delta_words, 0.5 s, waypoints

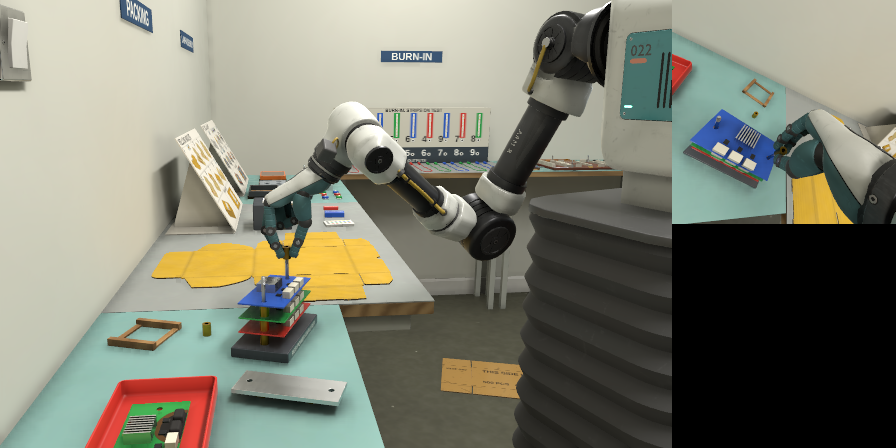R -79 253 921, -1 100 -3, -97 -1 23, 5, tips 15 37 125, 24 56 126, 6 57 125, -10 42 58, -22 41 52. Base. Camera 1190, 0 22 97, 100 0 0

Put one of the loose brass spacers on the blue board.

R right 1 down 3 close 5t501507498i498495498m500496498r500500501l500500500 B500500500
